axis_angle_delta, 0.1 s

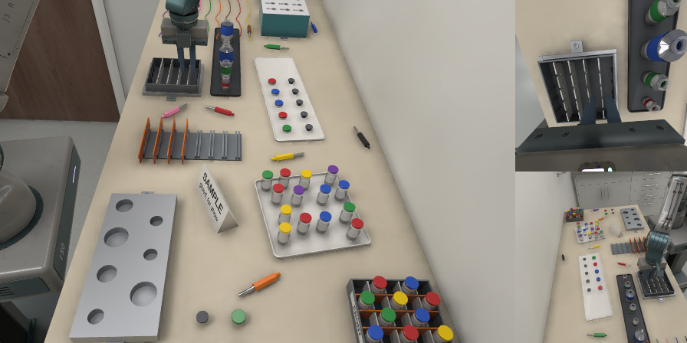R 452 406 54, 0 1 -100, 98 -18 0, 16. Camera 404 -495 587, 20 66 -72, 97 -22 7

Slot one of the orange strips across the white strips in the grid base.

position: -2.0 -5.5 1.3; rotation: -0.49 0.55 -0.68 0.2
